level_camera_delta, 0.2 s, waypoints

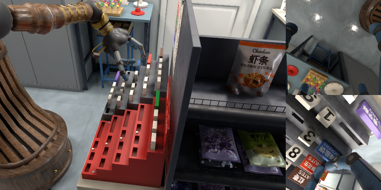R -25 527 893, 60 80 -7, 11 0 99, 195, tips 0 -142 158, -10 0 160, 0 140 160, -45 0 179. L -192 262 1464, 0 100 0, -29 0 -96, 195, tips 0 110 179, 110 0 179, 0 -110 179, -110 0 179. Camera 665, 2 62 78, 100 -4 0

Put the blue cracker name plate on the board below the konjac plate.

R503521499500500500500t500500500i500500500m500500500r500500500 L500499499500500500500
